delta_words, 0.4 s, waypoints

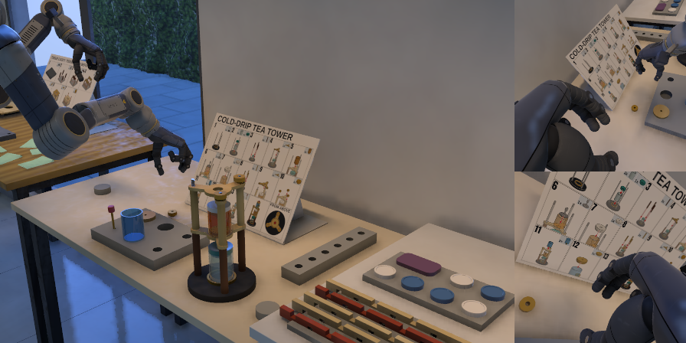R -253 599 1653, 0 100 0, 90 0 44, 45, tips 14 17 125, 24 76 125, 6 77 125, -10 40 66, -21 39 59. L -514 376 1863, 1 91 -42, -100 0 -3, 32, tips 15 -24 124, 24 -70 125, 6 -70 125, -10 -40 66, -21 -39 60. Base. Camera 772, -1 35 94, 100 2 0

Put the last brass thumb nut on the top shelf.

R left 24 down 116 away 53 ccw 11 open 1t500500500i500500501m500500500r500500500l500500500 L right 0 tipaway 0 open 1i500499500m500501500r500500499l500500500 B500500500
